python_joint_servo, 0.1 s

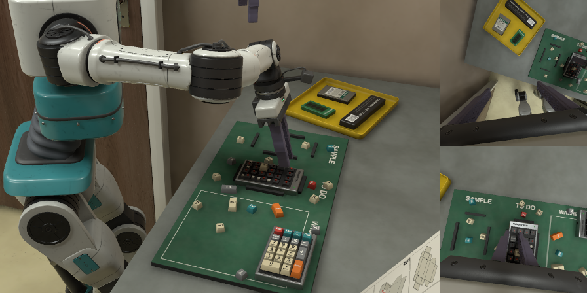R joints 97 37 -109 104 -103 75 96, 506 -189 862, 23 -11 -97, -45 -89 -1, 24. L joints 115 35 -92 86 -70 104 -127, 480 180 1100, 0 0 -100, 0 -100 0, 128. Torso joints 341. Base. Camera 182 -1251 1580, 13 84 -53, 99 -15 1
right.servo_j([1.696, 0.653, -1.902, 1.813, -1.803, 1.312, 1.678])
right.gripper.move(0.024)
left.servo_j([2.012, 0.604, -1.599, 1.494, -1.220, 1.816, -2.212])
left.gripper.move(0.128)
torso.move(0.341)
base.move(0.000, 0.000, 0.000)

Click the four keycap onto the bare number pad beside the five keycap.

right.servo_j([1.701, 0.601, -1.883, 1.832, -1.792, 1.345, 1.741])
left.servo_j([2.012, 0.605, -1.599, 1.495, -1.220, 1.815, -2.213])
